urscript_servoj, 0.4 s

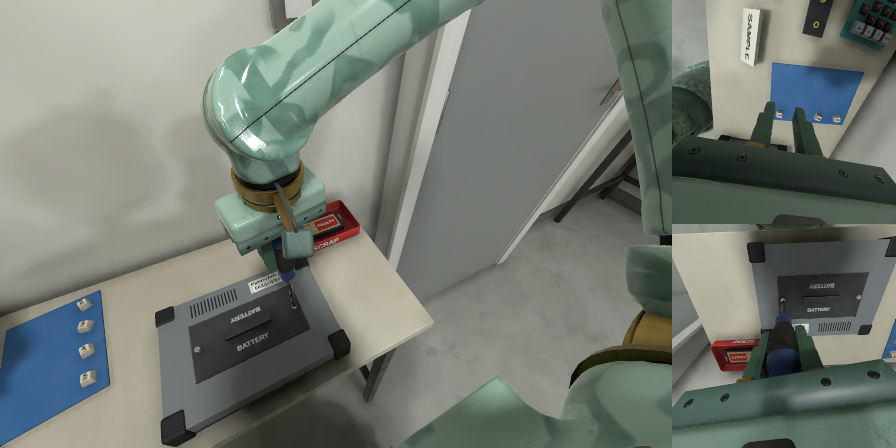R joints 142 20 -123 120 135 -68 90, 402 -72 199, 7 2 -100, -19 98 1, 29. L joints 78 70 -58 113 133 -128 -4, 444 364 169, 1 -2 -100, 100 0 1, 24. Torso joints 269. Base. Camera 166 -36 504, 61 -31 -73, -45 -89 0
servoj([2.4842, 0.3502, -2.1443, 2.1000, 2.3516, -1.1937, 1.5735]) # right
rq_move(187) # right
servoj([1.3680, 1.2290, -1.0146, 1.9754, 2.3297, -2.2274, -0.0652]) # left
rq_move(200) # left
set_torso([0.269])
set_base([0.000, 0.000, 0.0000])

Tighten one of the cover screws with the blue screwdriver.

servoj([2.4203, 0.4005, -2.0537, 2.0937, 2.3519, -1.3022, 1.4823]) # right
rq_move(254) # right
servoj([1.3703, 1.2304, -1.0138, 1.9760, 2.3328, -2.2288, -0.0646]) # left
set_base([0.000, 0.000, -0.0001])
